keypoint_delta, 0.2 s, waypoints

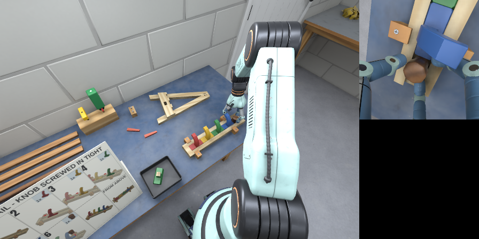R 300 713 515, 10 95 -29, -35 31 88, 41, tips 0 -28 146, 25 14 146, -24 15 146. Base. Camera 760, 0 82 58, 100 0 0

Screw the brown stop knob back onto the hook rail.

R500500500502499496498501503t500500500i501501500m499500500 B500500500
